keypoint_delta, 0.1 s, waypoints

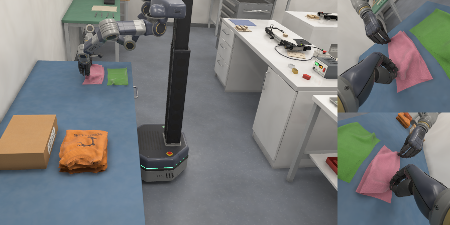R -498 873 2053, 0 100 -4, 4 -4 -100, 0, tips 16 45 122, 21 57 125, 4 53 124, -13 51 122, -27 52 109. L -475 874 1865, -1 100 3, 25 3 -97, 0, tips 15 -46 122, 22 -56 126, 4 -54 124, -13 -50 122, -27 -52 109. Base. Camera 1727, 4 52 85, 100 -7 0

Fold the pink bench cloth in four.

R495509499502499504502500504t501513494i499489496m500497499r500501500l500501500 L495509500500500501500500501t503487494i499512495m500504498r500500500l500500500 B500500500
